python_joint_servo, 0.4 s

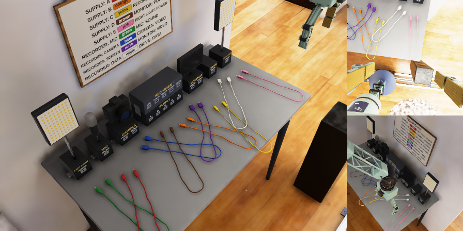R joints 30 22 112 0 45 -30, 598 -325 397, 0 0 -100, 0 -100 0, 176. Torso joints 221. Base. Camera 211 837 1168, 49 -46 -74, -72 -69 -4
arm.servo_j([0.520, 0.390, 1.960, -0.001, 0.793, -0.519])
arm.gripper.move(0.176)
torso.move(0.221)
base.move(0.000, 0.000, 0.000)

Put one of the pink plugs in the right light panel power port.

arm.servo_j([0.516, 0.388, 1.962, -0.003, 0.792, -0.515])
base.move(0.000, 0.012, 0.000)
